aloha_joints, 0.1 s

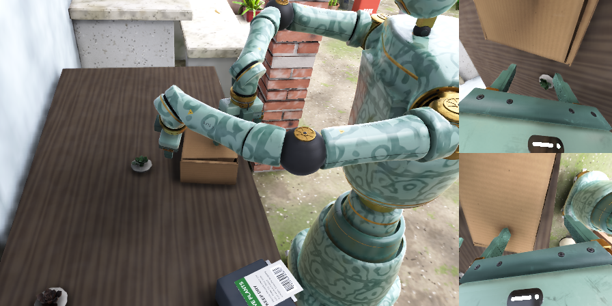R joints 106 8 -103 86 -113 92 115, 497 17 99, 5 1 -100, -90 -43 -5, 110. L joints 93 18 -85 52 128 -78 45, 669 70 111, 12 -51 -85, 12 86 -49, 75. Torso joints 275. Base. Camera 546 836 721, -3 -77 -64, -100 -2 8
[1.631, 0.314, -1.482, 0.900, 2.239, -1.364, 0.786, 0.69, 1.858, 0.131, -1.798, 1.506, -1.975, 1.604, 2.004, 1.00, 0.275, 0.000, 0.000, 0.000]

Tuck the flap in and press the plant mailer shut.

[1.666, 0.397, -1.523, 1.042, 2.178, -1.383, 0.791, 0.69, 1.835, 0.124, -1.813, 1.502, -1.989, 1.590, 2.017, 1.00, 0.275, 0.000, 0.000, 0.001]
